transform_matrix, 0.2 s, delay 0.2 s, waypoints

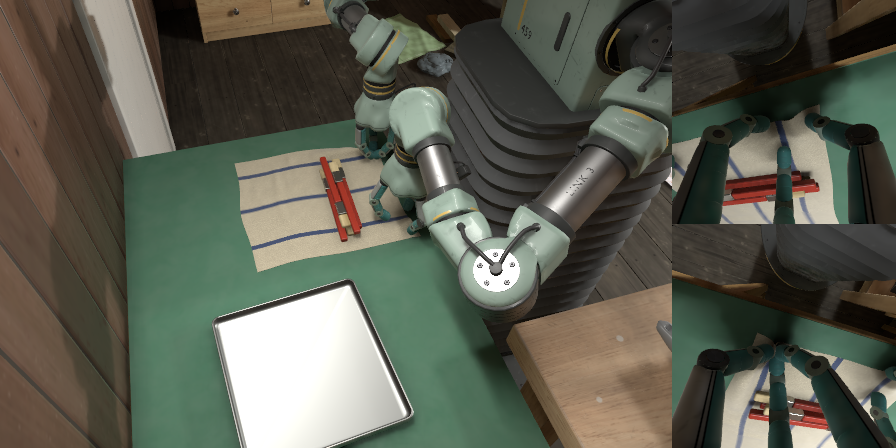R 355 -65 17, 1 5 -100, 16 99 5, 10, tips 0 -22 143, 5 -7 146, -5 -7 146. L 350 103 17, 1 -4 -100, -28 96 -4, 44, tips 0 35 147, 24 -13 147, -23 -13 147. Base. Camera 613 714 753, -14 -63 -76, -98 22 0
right matrix: -0.987 0.162 0.008 0.355 0.162 0.986 0.048 -0.065 0.000 0.049 -0.999 0.017; gripper: 0.010; thumb: 0.000 -0.022 0.143; index: 0.005 -0.007 0.146; middle: -0.005 -0.007 0.146
left matrix: -0.959 -0.285 0.011 0.350 -0.285 0.958 -0.041 0.103 0.001 -0.043 -0.999 0.017; gripper: 0.044; thumb: 0.000 0.035 0.147; index: 0.024 -0.013 0.147; middle: -0.023 -0.013 0.147
base: 0.000 0.000 0.000

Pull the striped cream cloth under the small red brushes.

right matrix: -0.987 0.162 0.008 0.356 0.162 0.986 0.050 -0.066 0.000 0.050 -0.999 0.016; gripper: 0.032; thumb: 0.000 -0.013 0.139; index: -0.026 -0.015 0.123; middle: 0.025 -0.015 0.124
left matrix: -0.959 -0.282 0.015 0.353 -0.283 0.958 -0.052 0.091 0.001 -0.054 -0.999 0.014; gripper: 0.023; index: 0.017 -0.010 0.147; middle: -0.016 -0.010 0.147
base: 0.000 0.000 -0.001
